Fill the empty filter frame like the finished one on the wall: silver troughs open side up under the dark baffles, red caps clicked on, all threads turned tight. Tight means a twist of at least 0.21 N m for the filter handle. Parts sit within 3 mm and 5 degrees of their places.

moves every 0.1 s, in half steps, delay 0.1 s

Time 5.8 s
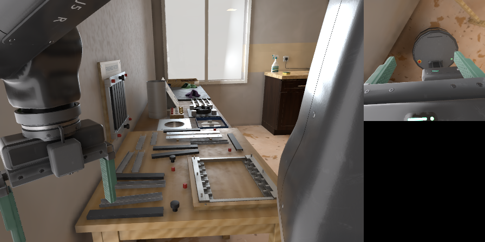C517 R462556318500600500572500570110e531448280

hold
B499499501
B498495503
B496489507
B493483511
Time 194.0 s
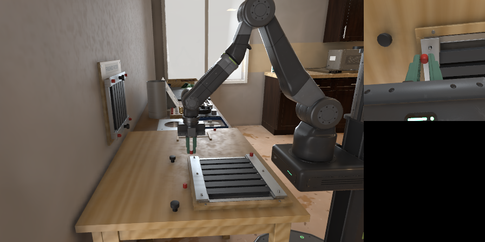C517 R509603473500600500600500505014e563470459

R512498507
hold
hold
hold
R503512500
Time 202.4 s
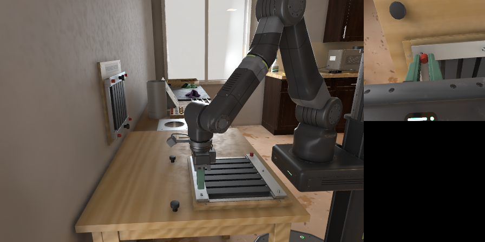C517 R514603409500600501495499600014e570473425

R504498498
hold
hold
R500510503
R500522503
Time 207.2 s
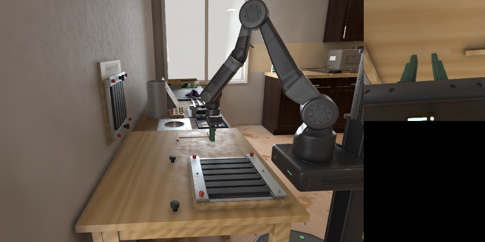C517 R536607522500600499495501600026e570469487

R521504624
R523504623
R523502623
R523502623
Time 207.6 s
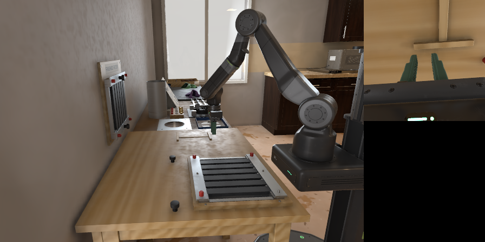C517 R540608550500600499495501600026e572474503

R524504619
R521502603
R516500584
R511500556
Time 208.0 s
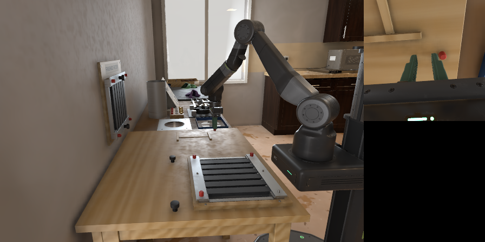C517 R545609575500600499495501600026e574481518

R507500532
R501498514
hold
hold
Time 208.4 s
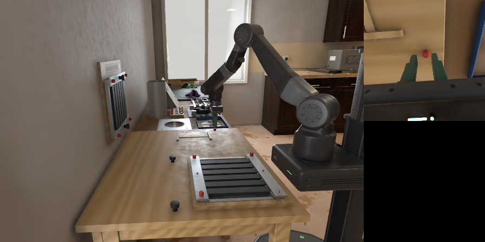C517 R546609581500600500495500600026e575484523

hold
hold
R503498497
R501498496
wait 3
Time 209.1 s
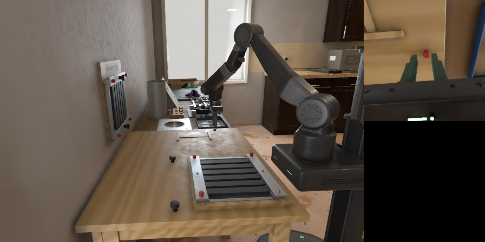C517 R546609581500600500495500600026e575484523

R503510503
R505522507
R503528505
R502526501
R501516498
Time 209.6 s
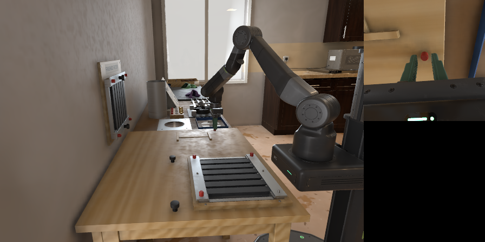C517 R546613582500600500495500600026e574487525

hold
hold
R501498498500500500474
hold
hold
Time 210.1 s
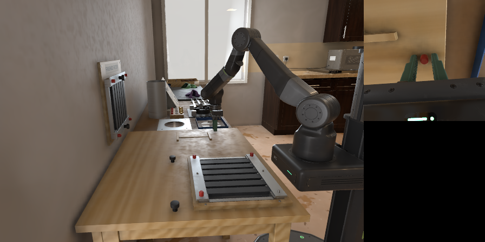C517 R546616582500600500495500600026e573488526

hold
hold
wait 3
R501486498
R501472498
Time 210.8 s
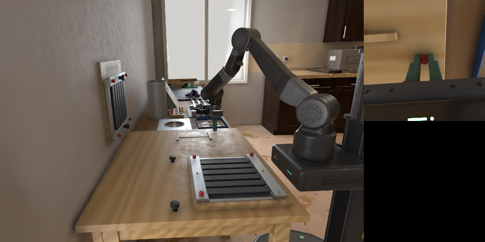C517 R546616582500600500495500600014e573488526

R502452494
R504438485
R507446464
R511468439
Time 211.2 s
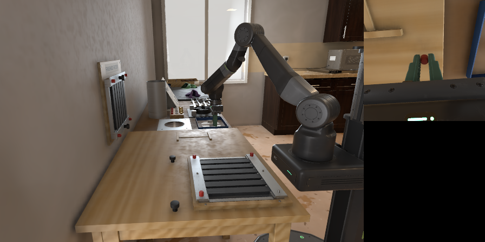C517 R546606581500600500495500600015e576483522

R516484412
R520494389
R523498379
R523500376
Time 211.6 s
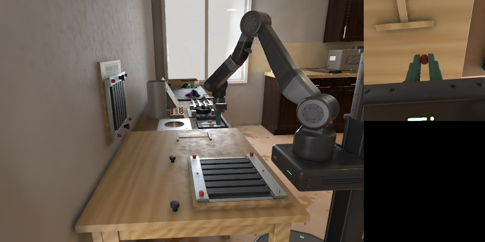C517 R549602563500600500495500600014e579473510

R524500374
R524500374
R524500374
R522500373
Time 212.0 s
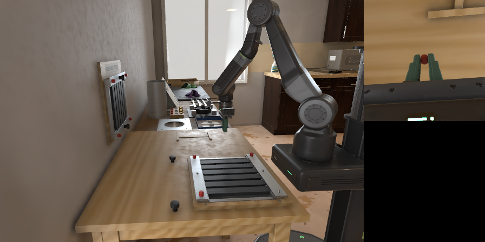C517 R554602535500600500495500600014e582465495

R522500373
R521500374
R523500376
R523500376
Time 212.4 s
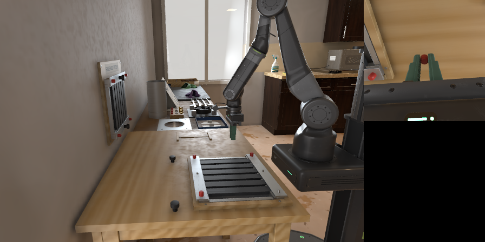C517 R559602507500600501495499600014e584459479

R522500373
R520500373
R521500374
R522500373
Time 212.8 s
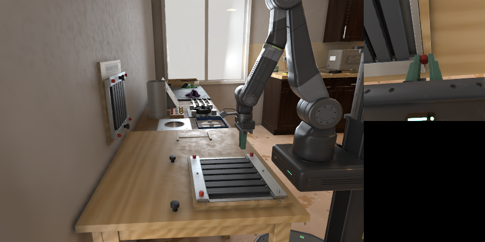C517 R564603480500600501495499600014e588456463

R522500373
R521500374
R520500373
R521502372
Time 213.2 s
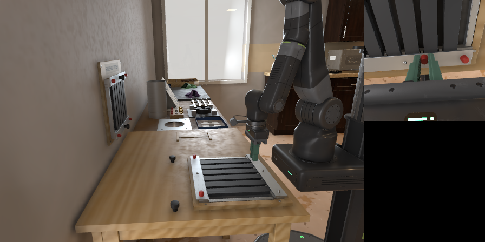C517 R569603452500600501495499600014e594455446

R521502374
R520500379
R517500392
R513500412
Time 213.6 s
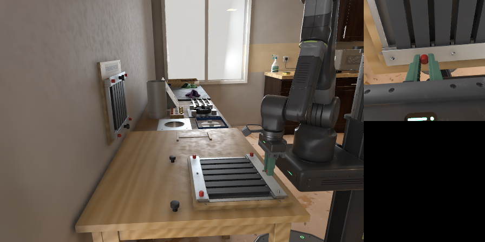C517 R574603425500600501495499600014e602456432

R509500440
R505500463
R501500483
R499500494
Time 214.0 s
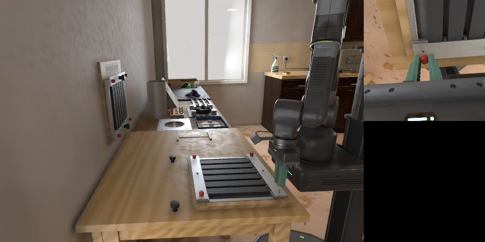C517 R577603411500600500495500600014e605457425

hold
hold
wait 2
R499500504
hold
